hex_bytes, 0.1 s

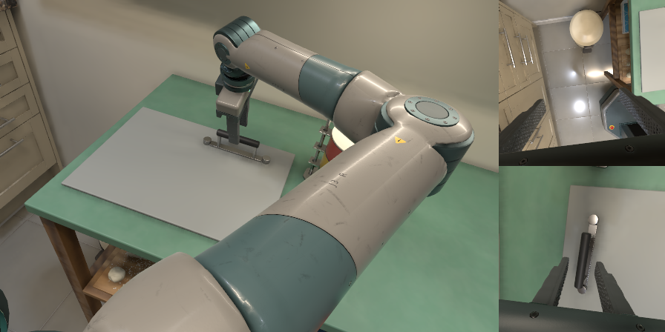R 39 498 653, 9 95 30, -30 31 -90, 45. L -527 254 709, 0 100 0, 95 0 -32, 128. Base. Camera 584, 9 68 73, 99 -13 0

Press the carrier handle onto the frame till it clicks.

806804884800800800A50800800800800800800000800800800
